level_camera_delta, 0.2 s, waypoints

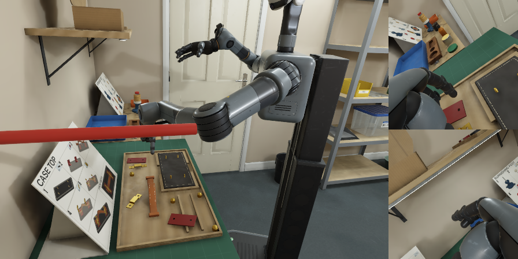R -24 110 1179, -50 40 -77, -82 5 57, 96, tips 17 -13 122, 29 106 123, 6 107 125, -18 107 121. L -175 496 978, 1 100 -1, 30 -1 -95, 57, tips 17 5 124, 28 -92 125, 6 -44 75, -13 -40 67. Base. Camera 1440, 2 38 92, 100 -5 0

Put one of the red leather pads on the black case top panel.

R500500500 L491514508500500500487t500490500i499510499m500500501r500500500 B500500500
